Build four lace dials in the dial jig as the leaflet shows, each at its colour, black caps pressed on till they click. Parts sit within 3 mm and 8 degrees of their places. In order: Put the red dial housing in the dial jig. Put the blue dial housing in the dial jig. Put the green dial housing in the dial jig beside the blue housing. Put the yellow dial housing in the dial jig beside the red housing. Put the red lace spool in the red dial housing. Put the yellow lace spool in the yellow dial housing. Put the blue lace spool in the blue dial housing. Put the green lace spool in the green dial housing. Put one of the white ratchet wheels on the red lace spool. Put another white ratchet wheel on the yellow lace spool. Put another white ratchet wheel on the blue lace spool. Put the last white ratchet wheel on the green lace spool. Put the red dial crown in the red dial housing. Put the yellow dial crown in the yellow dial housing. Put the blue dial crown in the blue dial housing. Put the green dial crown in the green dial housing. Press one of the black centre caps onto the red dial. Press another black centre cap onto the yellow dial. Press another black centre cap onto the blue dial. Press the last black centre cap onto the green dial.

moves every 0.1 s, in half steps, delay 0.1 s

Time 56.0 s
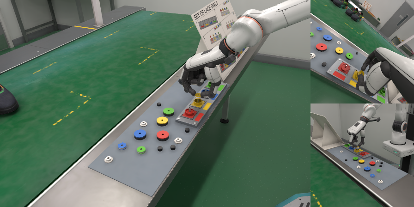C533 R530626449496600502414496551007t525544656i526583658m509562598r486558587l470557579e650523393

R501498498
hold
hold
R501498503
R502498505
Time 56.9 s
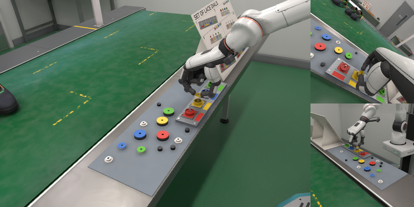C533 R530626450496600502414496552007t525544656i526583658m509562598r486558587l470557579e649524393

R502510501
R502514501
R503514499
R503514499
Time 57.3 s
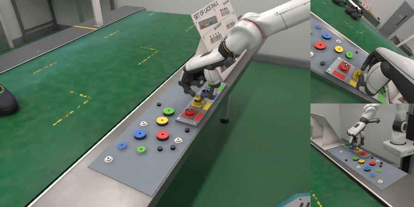C533 R530629450496600502414496552007t524544656i526583657m509562597r486558586l470557578e648524394

R502512501
R502508501
R502502501
hold
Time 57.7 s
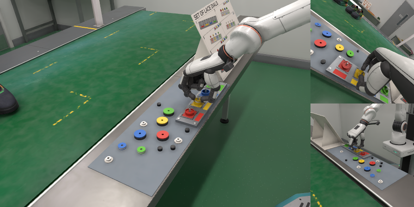C533 R530632450496600502414496552007t524544656i526583657m509562597r486558586l470557578e647524394

hold
Rt500502499i500498499
R502496501t500499500i500499500
R502494501i500501500
R501490498t500498500i500502500
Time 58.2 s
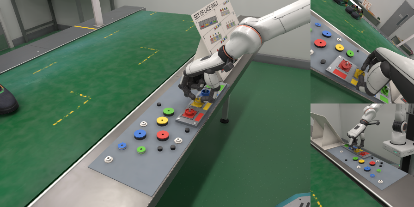C533 R530631450496600502414496552008t524543656i526583657m509562597r486558586l470557578e648524394

R496478494t500497500i500503500
R484468486t500494500i499509500m500500503r500500503l500499502
R459468467500504500500t500494499i498510499m500500506r500498504
R436476446500506500500t500498499m500500507r500499506l500499502
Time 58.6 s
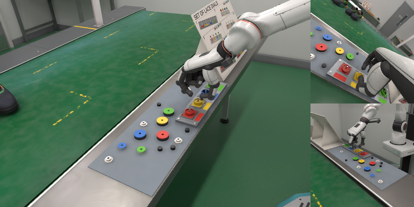C533 R526626446496600502415495553017t524538655i525592657m509562600r486557589l469556580e647524394

R422486437500506500500m500500505r500500503l500500502
R418492436500508500500m500500503r500500503l501500502
R417496433500508500500r500500502l501500502
R417498433499506502500l501500503
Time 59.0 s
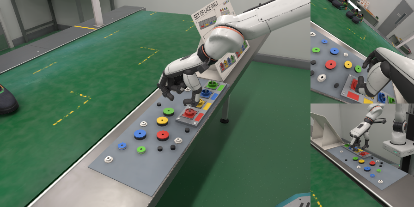C533 R508624432497600503418496558019t524538654i524595656m509561605r486557593l470556582e635527393

R419498434499506502500
R421498435499506502500l500500502
R417498433499506502500
R418498436499506502500
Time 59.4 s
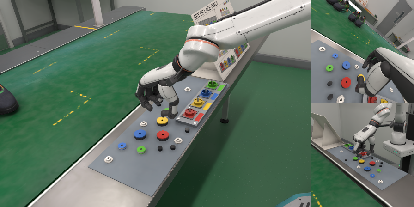C533 R490624418497600503422496562019t524538654i524595656m509561605r486557594l469556584e621532391

R418502436499508502500
R420508437501508503500
R429522442501506503500
R439534449499504502500
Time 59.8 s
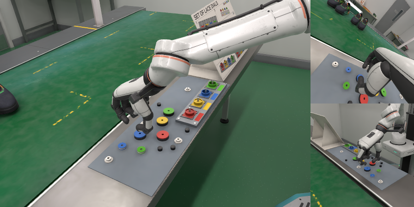C533 R475626405498600503425496566019t524538654i524595656m509561605r486557594l469556585e608540388

R460542467499504502500
R482542485
R497524497
hold
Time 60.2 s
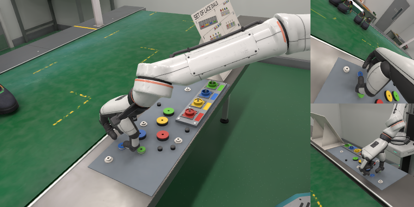C533 R467635399498600503427496568019t524538654i524595656m509561605r486557594l469556585e597550384

hold
hold
R502504501t500503500i500497500
R502508501t501505500i501495500
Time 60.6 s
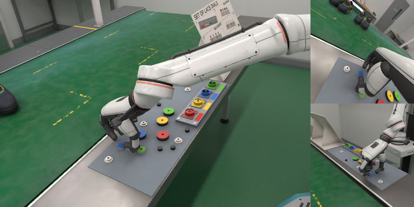C533 R467635399497600503427496568019t524538654i524595656m509561605r486557594l469556585e598549384

R502508501
R503502499i500495500
R503500499i500495500
Rt500501500i500495500
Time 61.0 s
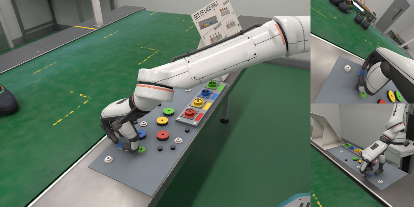C533 R467637399497600503427496568011t524543654i525589657m509561605r486557594l469556585e597550384

Rt500502500i501495500
Rt500503500i501495500
Rt500504500i501495500
Rt500499500i500499500
Rt500502499i500498498m500500498r500501498l501500498
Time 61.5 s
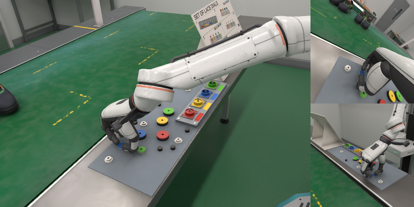C533 R467637399497600503427496568007t524545655i526584658m509561605r486557594l469556585e597550384

Rm500500496r500500496l501500496
R502496501t500504499i500497499m500500495r500500496
R502494501m500500496r500500496l500501497
R504490501m500500496r500501497l500501497
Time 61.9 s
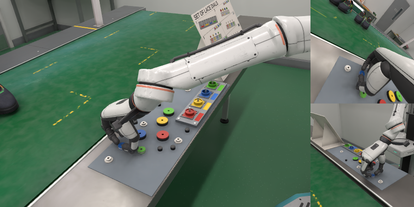C533 R467637399497600503427496568007t524545655i525584657m509562600r486557590l470556581e597550384

R504484501
R509466505r500501498
R517450512500498500500
R538444532500496500500
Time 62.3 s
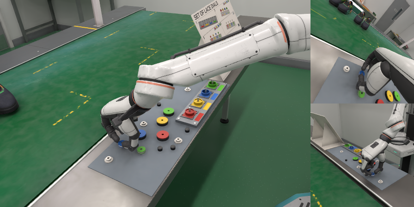C533 R468632400497600503426496568007t524545655i525584657m509562597r486558587l470557578e600547385

R560454552500494500500
R576470568500494500500
R580486568498494499500
R582494570498494499500
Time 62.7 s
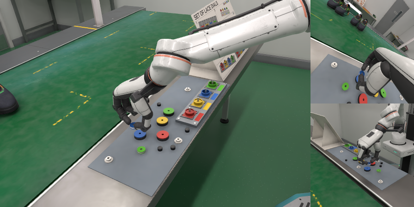C533 R481624412496600503424495564007t524545655i525584657m509562597r486558586l470557578e614536390

R583496573500494500500
R585498574501494498500
R583498571501494498500
R583498571501496498500
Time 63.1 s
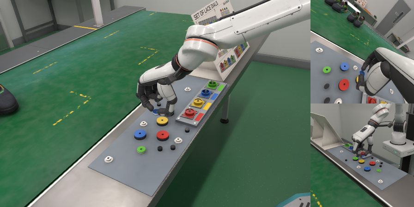C533 R498624427496600503420495560007t524545655i525584657m509562597r486558586l470557578e629529394

R585498574500496500500
R583498573500494500500
R581498572501494498500
R583498573501494498500
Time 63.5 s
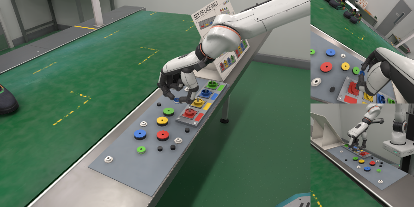C533 R513624441495600502418495557007t524545655i525584657m509562597r486558586l470557578e639526395

R583500571501494498500
R583500571501494498500
R576502567501494498500
R557506549
